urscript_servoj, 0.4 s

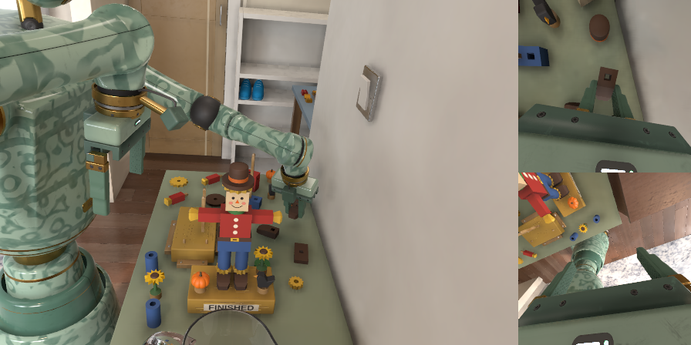R joints 139 58 -105 125 -98 118 -154, 361 -242 324, -9 0 -100, 0 -100 0, 110. L joints 74 8 -61 51 77 -116 -36, 642 162 53, 11 25 -96, 94 -35 2, 27. Torso joints 270. Base. Camera 604 -717 635, -7 88 -48, 99 12 8
servoj([2.4306, 1.0178, -1.8348, 2.1895, -1.7124, 2.0529, -2.6873]) # right
rq_move(0) # right
servoj([1.2902, 0.1382, -1.0567, 0.8971, 1.3462, -2.0299, -0.6370]) # left
rq_move(192) # left
set_torso([0.270])
set_base([0.000, 0.000, 0.0000])

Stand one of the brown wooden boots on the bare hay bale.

servoj([2.4308, 1.0172, -1.8344, 2.1902, -1.7124, 2.0530, -2.6862]) # right
servoj([1.2445, 0.2134, -1.0481, 1.1235, 1.4358, -2.1728, -0.5405]) # left
rq_move(207) # left
set_base([0.000, 0.000, -0.0001])
